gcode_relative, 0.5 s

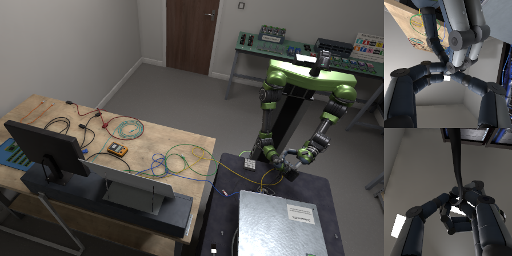R 610 -130 1143, 48 -26 84, 34 94 9, 2, tips 0 -7 143, 12 16 146, -12 8 144. L 612 -136 1156, 23 -86 -45, 95 31 -11, 9, tips 0 12 128, 12 -13 130, -12 -13 131. Base. Camera 1466 -523 2107, -70 -11 -70, -24 97 8

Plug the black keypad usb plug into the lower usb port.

T1 G91 G1 X0.0 Y0.0 Z0.0 A0.0 B0.0 C0.0 S0.0
T2 G91 G1 X0.0 Y0.0 Z0.0 A0.0 B0.0 C0.0 S16.0
T2 M100 (thumb) 0.0 14.6 6.1
T2 M100 (index) 0.0 -12.8 4.5
T2 M100 (middle) 0.0 -13.1 5.3
